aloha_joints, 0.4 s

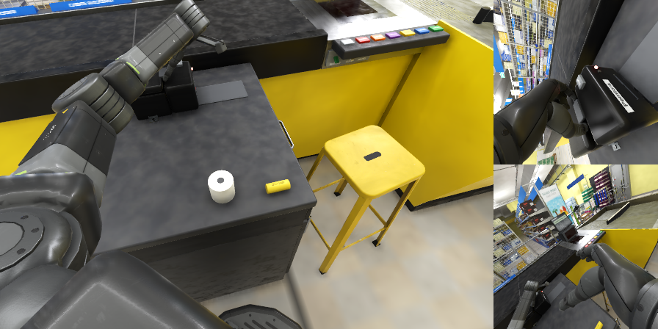R joints 112 21 -60 123 -125 88 -41, 387 81 474, 32 84 -44, 95 -31 9, 96, tips 15 -12 123, 21 106 124, 4 106 125, -13 107 122, -28 104 102. L joints 72 49 -52 56 18 -90 29, 546 626 116, -41 41 -82, -71 -70 0, 38, tips 15 -10 124, 15 -84 125, 6 -44 75, -10 -40 67, -22 -40 60. Torso joints 273. Camera 86 43 526, 52 34 -79, 52 -86 -3
[1.248, 0.861, -0.914, 0.974, 0.312, -1.564, 0.500, 0.40, 0.015, -0.010, 0.124, 0.015, -0.084, 0.125, 0.006, -0.044, 0.075, -0.010, -0.040, 0.067, -0.022, -0.040, 0.060, 1.950, 0.374, -1.046, 2.153, -2.182, 1.541, -0.711, 1.00, 0.015, -0.012, 0.123, 0.021, 0.106, 0.124, 0.004, 0.106, 0.125, -0.013, 0.107, 0.122, -0.028, 0.104, 0.102, 0.273]

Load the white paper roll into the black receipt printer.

[1.244, 0.866, -0.912, 0.979, 0.314, -1.564, 0.503, 0.30, 0.015, -0.018, 0.124, 0.015, -0.075, 0.125, 0.006, -0.044, 0.075, -0.010, -0.040, 0.067, -0.021, -0.040, 0.060, 1.950, 0.374, -1.046, 2.154, -2.182, 1.542, -0.711, 1.00, 0.015, -0.012, 0.123, 0.021, 0.106, 0.124, 0.004, 0.106, 0.125, -0.013, 0.107, 0.122, -0.028, 0.104, 0.102, 0.273]
